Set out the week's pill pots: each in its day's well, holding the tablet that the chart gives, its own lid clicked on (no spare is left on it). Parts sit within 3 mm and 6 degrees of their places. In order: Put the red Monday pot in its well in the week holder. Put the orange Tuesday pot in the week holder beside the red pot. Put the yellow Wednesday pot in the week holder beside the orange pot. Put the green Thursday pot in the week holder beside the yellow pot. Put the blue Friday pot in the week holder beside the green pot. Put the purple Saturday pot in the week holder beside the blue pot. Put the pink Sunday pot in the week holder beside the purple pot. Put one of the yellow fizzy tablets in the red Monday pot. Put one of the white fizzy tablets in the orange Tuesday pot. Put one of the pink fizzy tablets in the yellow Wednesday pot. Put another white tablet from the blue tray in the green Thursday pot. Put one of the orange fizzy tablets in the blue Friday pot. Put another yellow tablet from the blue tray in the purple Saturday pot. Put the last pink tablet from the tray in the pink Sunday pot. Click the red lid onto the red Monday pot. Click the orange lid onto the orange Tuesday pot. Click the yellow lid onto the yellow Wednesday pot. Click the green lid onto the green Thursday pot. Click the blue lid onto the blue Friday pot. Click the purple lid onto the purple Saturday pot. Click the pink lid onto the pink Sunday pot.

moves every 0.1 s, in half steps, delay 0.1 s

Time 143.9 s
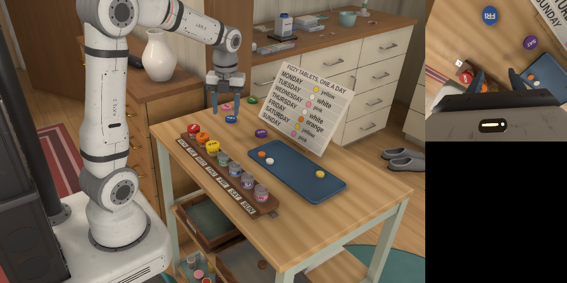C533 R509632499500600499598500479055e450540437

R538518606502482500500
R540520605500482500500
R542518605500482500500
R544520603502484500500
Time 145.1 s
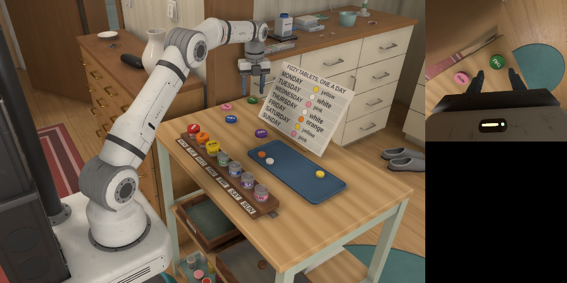C533 R536646560499600499599501513055e482578486

hold
R500502500
hold
R500504500
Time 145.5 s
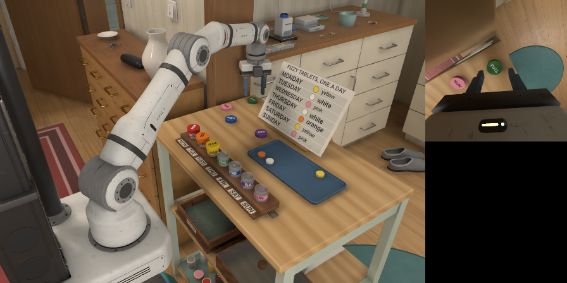C533 R537647562500600500599500514055e483580487

R496512501
R492522503
R494530503
R498532500
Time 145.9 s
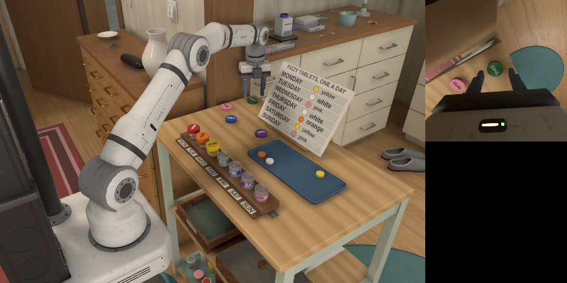C533 R536649563500600500599500514055e482580488

R500526500
R498518498
hold
R500502500
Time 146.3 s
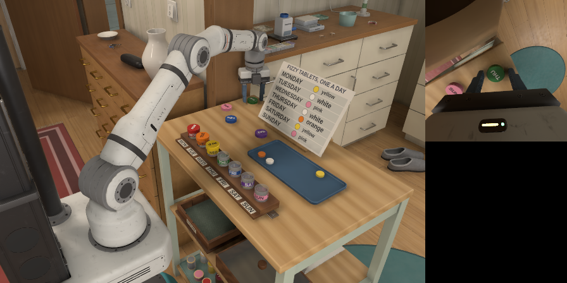C533 R536655563500600500599500514055e483581488

hold
R500502500500500500475
hold
hold
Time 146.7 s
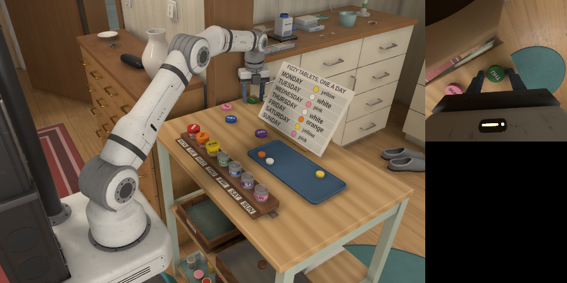C533 R536655563500600500599500514052e483581488

hold
hold
hold
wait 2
R500490500
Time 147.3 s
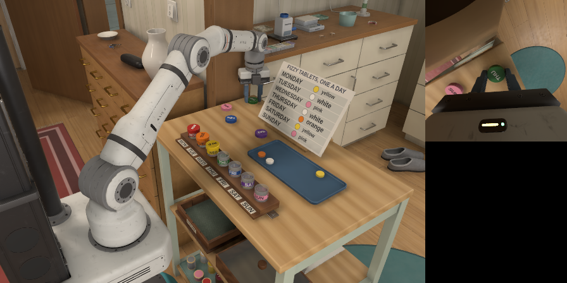C533 R536655563500600500599500514040e483581488

R499476494
R488466473500504500500
R474464449500506500500
R463462427500508500500
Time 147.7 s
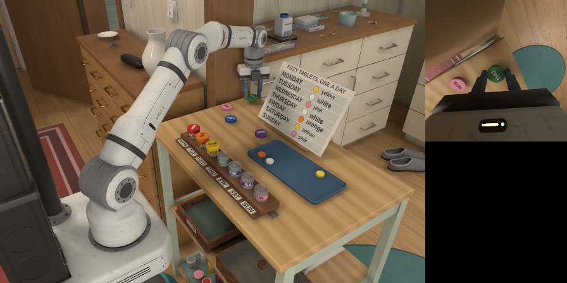C533 R534649559500600500599500512040e481578486

R457464413500510500500
R456466405498512500500
R457470401498514502500
R459474399498514502500
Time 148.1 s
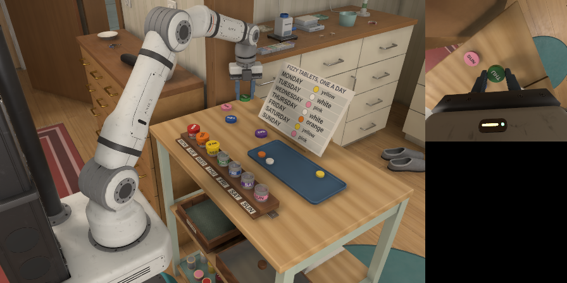C533 R525641541500600500600499505040e472560471

R463476398498514500500
R468482396498514500500
R476486392498514500500
R480488392498516500500
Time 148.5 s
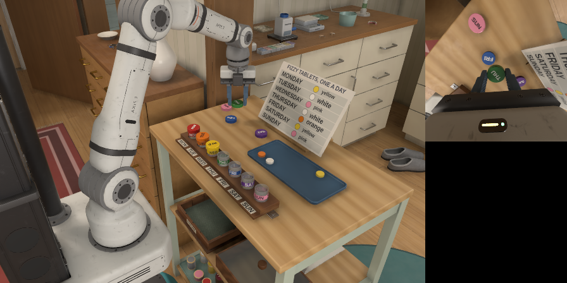C533 R518637519500600500600500494040e462547454

R482486393498516500500
R484484393500516502500
R482482393500516502500
R478484392498516500500
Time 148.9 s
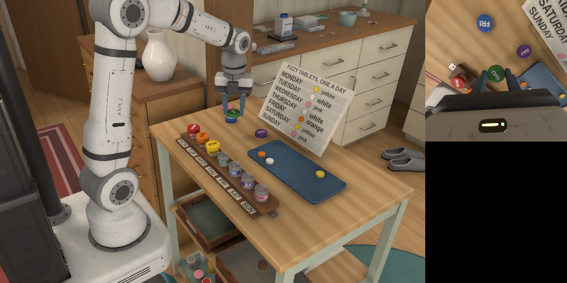C533 R514633496500600501598501482040e453540438

R478492392498514500500
R478506392498514500500
R480518394498514500500
R481528402498514500500
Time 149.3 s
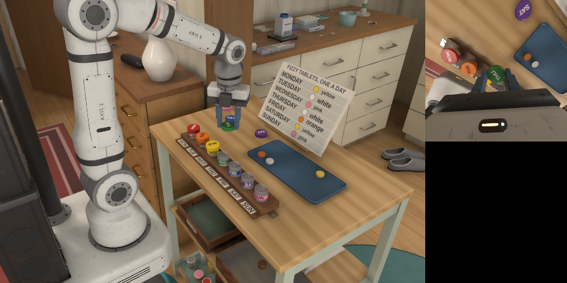C533 R508632473500600501596501472040e440537425

R485534413498512500500
R489534439498510500500
R495528466498506500500
R500518486498504500500
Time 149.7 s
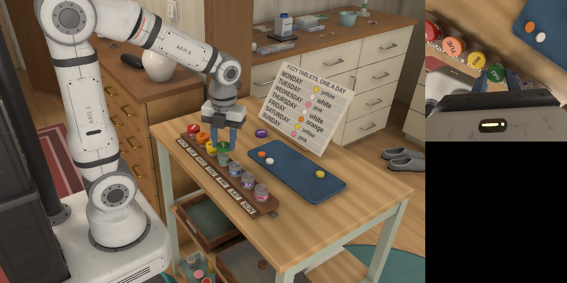C533 R505639457499600500593501464040e432537420

hold
hold
hold
R500508500
R498514500
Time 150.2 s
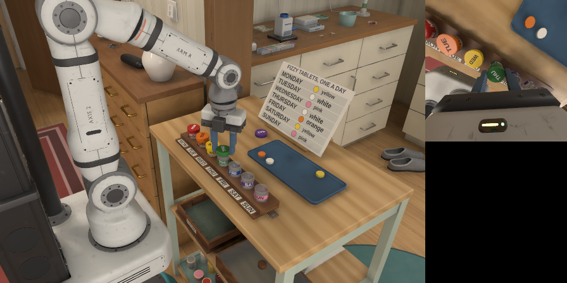C533 R505640456499600500593501463040e433537420

R500518502
R500518502
R500518500
R500516500
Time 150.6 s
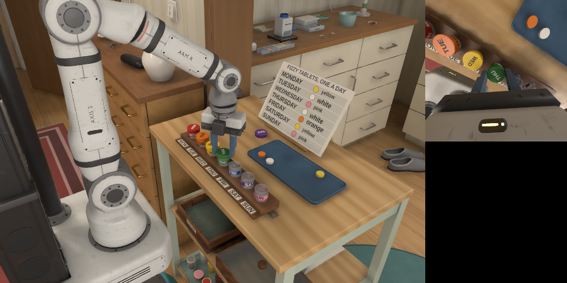C533 R505643456499600500593501463040e434537421

R500516500
R500520500
hold
R500518500500500500500
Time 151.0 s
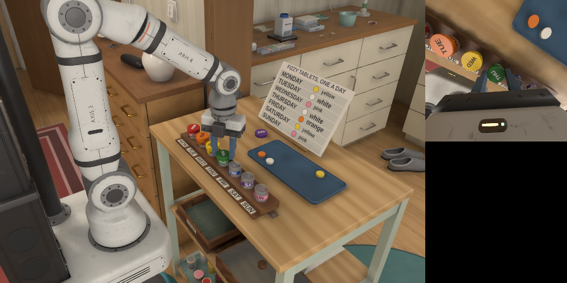C533 R505644456500600500593500463040e435537421

hold
hold
R500502500
R500494500
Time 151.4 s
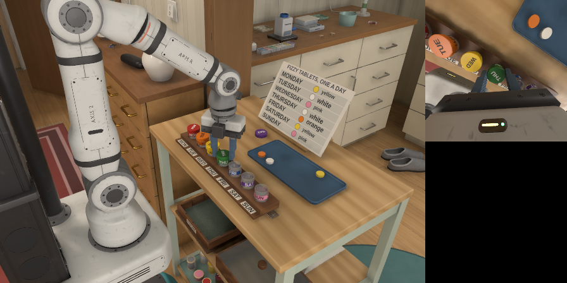C533 R505645456500600500593500463040e435537421

R500492500
hold
R500500500
hold
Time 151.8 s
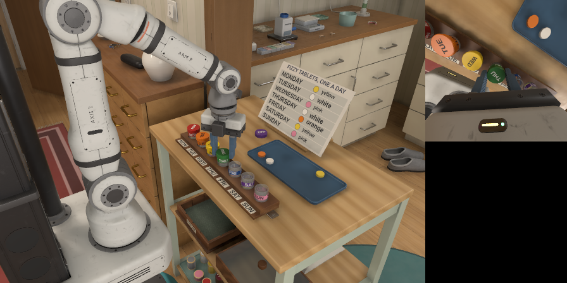C533 R505643456500600500593500463040e434537421

hold
R500508500
R500512500500500500510
R500510500500500500507
hold
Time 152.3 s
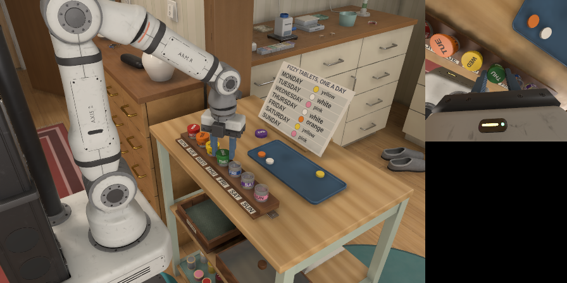C533 R505644456500600500593500463040e435537421

hold
hold
hold
R500488500
R500474502
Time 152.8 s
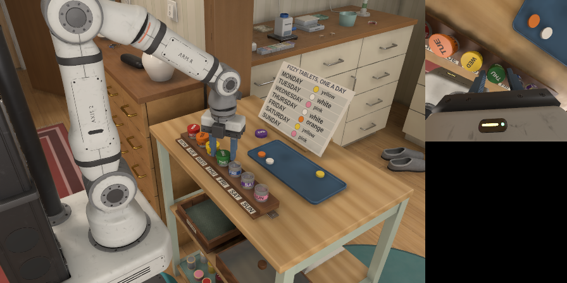C533 R505645456500600500593500463047e435537421

R503466518
R506466538500500500508
R508470568
R509476590
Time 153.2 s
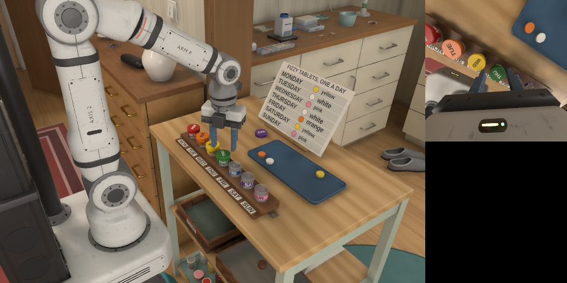C533 R505638460500600500593500463047e433537420

R511484603
R514490605
R511502603
R511512601
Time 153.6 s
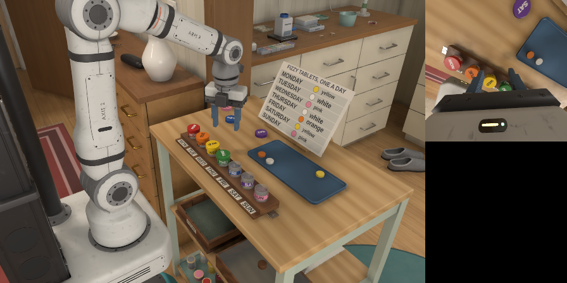C533 R508633480500600499593500463055e442538427

R513522599
R512530597
R513536599
R511536600
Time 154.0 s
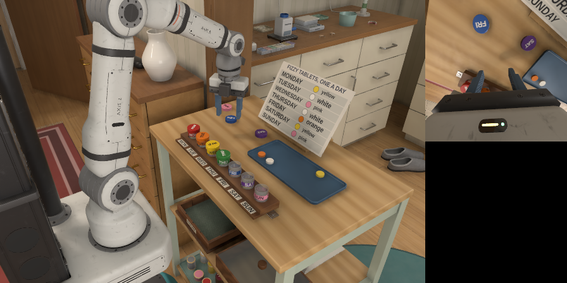C533 R511637502500600499593500463055e453541440

R510538596
R511538585
R509534559
R505526534
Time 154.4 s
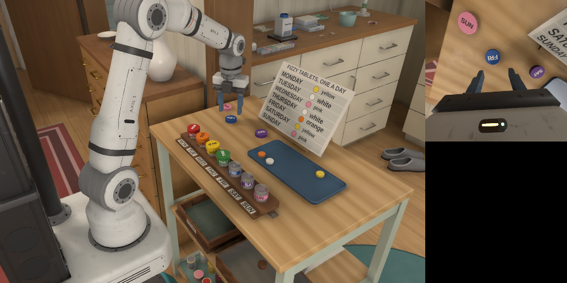C533 R513644522500600499593500463055e461547455

R500514514
hold
hold
R502502498
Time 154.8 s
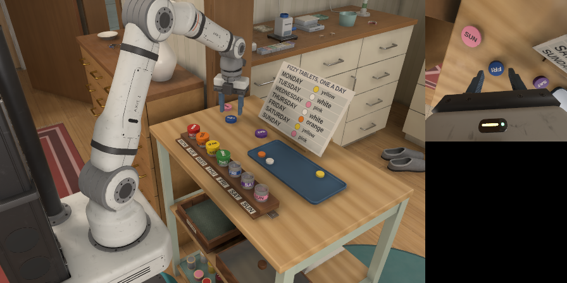C533 R513647526500600499593500463055e463550459

hold
hold
R500512500
R498524500
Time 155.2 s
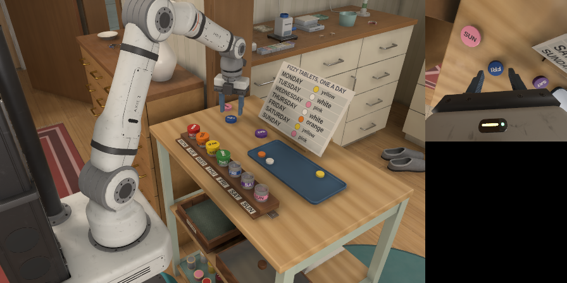C533 R514647526500600500593500463055e463549459

R498532500
R500532500
R500526500
R500518500
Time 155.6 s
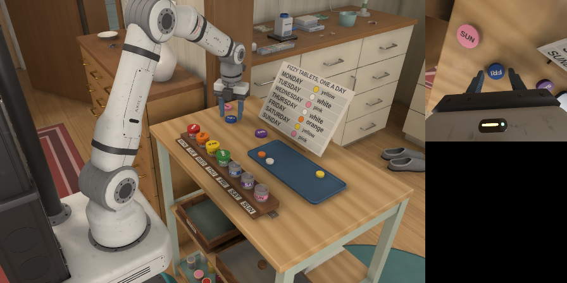C533 R513653526500600500593500463055e464551461

hold
R500504500
R500502500500500500475
hold
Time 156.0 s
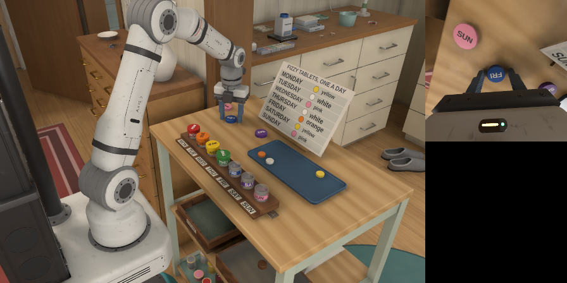C533 R513655526500600500593500463055e465551462

hold
hold
hold
hold
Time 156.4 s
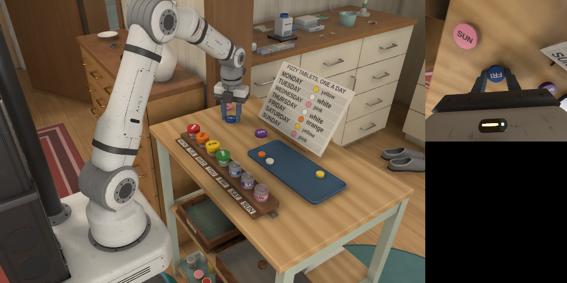C533 R513655526500600500593500463040e465551462

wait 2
R500490500
R501478496
R500470476
R499470452
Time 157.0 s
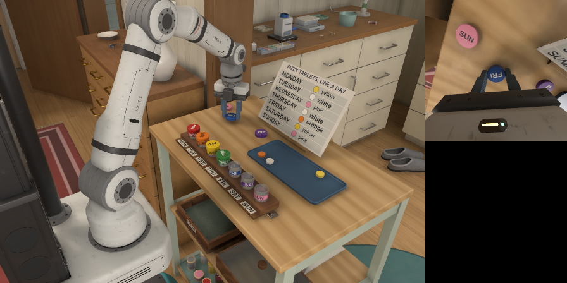C533 R514651525500600500593500463040e464551461

R499470425
R500470407
R499470399
R499472399
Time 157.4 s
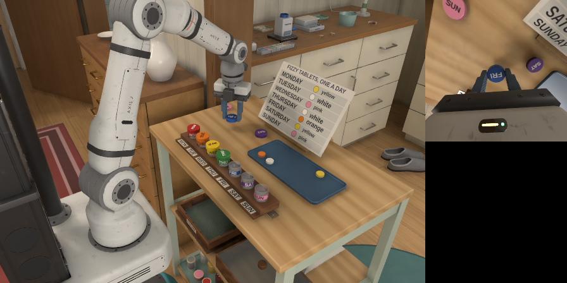C533 R513644509500600500593500463040e459545449

R499474399
R499474397
R499476397
R499476397
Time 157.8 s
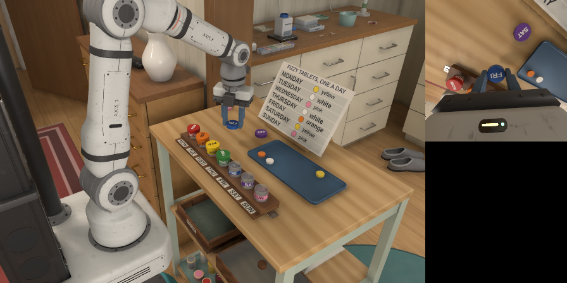C533 R513638487500600500593500463040e451540435

R501478397
R501480395
R501490395
R499502397
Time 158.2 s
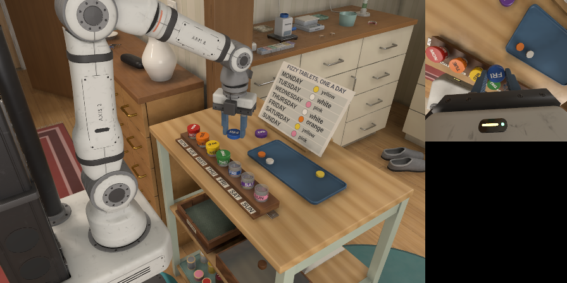C533 R513634465500600501593501463040e441537424

R500518403
R500530415
R502532443
R502528469
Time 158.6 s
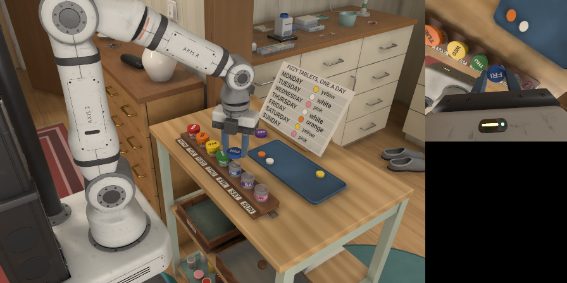C533 R512637446499600501593501463040e434537420

R500518488
hold
hold
hold
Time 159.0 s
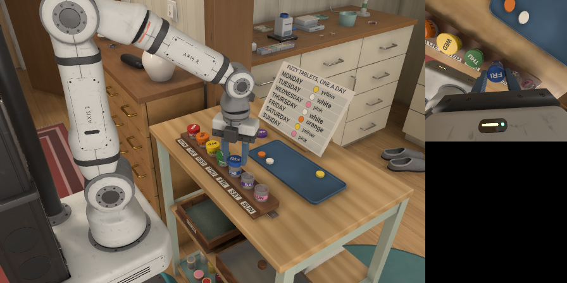C533 R512640444500600500593500463040e435537421

R502510502
R502516502
R500518502
R500516500
R500518500
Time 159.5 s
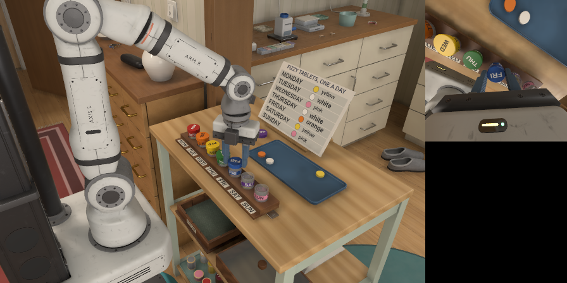C533 R513642444499600500593500463040e436537421

R500518500
R500516500
R500518500
R500520500
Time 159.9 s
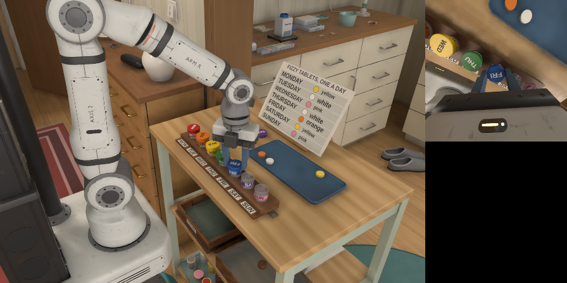C533 R513644444500600500593500463040e437537421

hold
hold
hold
R500502500
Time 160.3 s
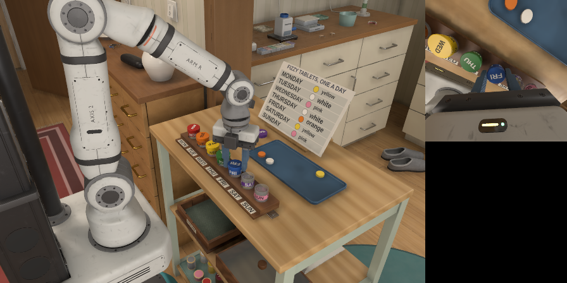C533 R513645444500600500593500463040e438537422

R500494500
R500494500
R500496500
R500500500
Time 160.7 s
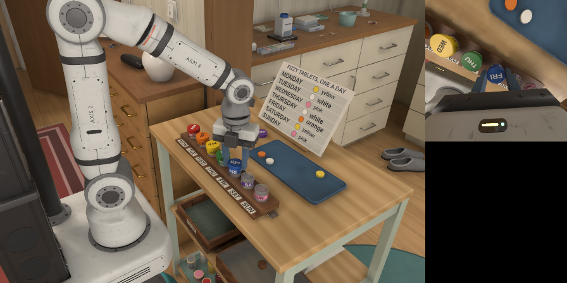C533 R513644444499600500593500463040e437537421

hold
hold
R500508500
R500512500500500500510
R500510500500500500507
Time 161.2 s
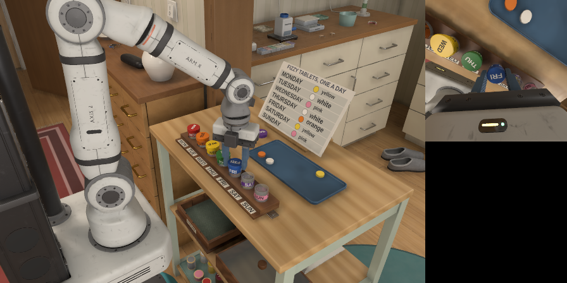C533 R512644444500600500593500463040e437537421

hold
hold
hold
hold
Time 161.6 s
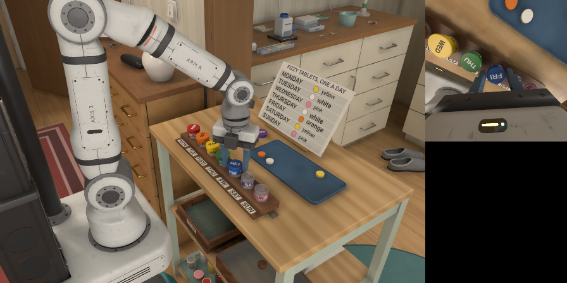C533 R512645444500600500593500463047e438537422

R500486500
R502470502
R509464517
R516466538500500500508
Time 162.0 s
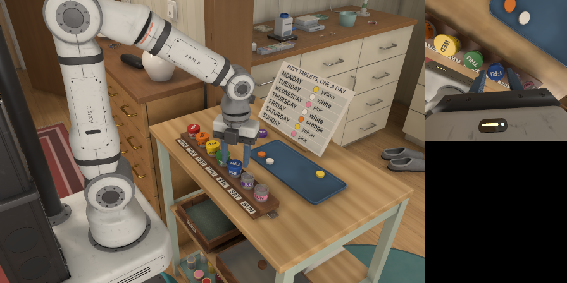C533 R513640444500600500593500463047e436537421

R528470567
R537474587
R543486599
R543498601
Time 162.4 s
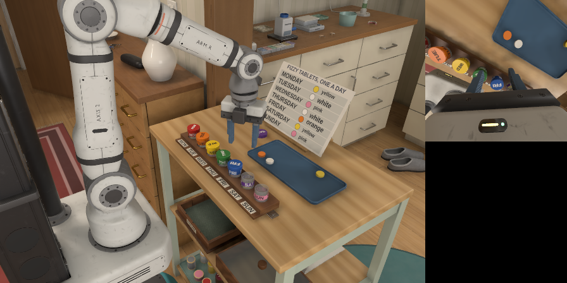C533 R520634460500600499593500463055e441537424

R541512599
R541526597
R540534595
R540538595
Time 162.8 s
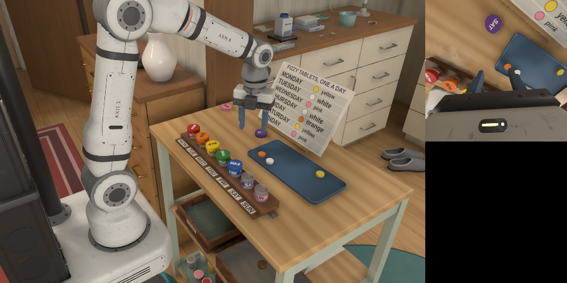C533 R528637480500600499593500463055e455540434

R538540591
R534542582
R525538559
R515530534
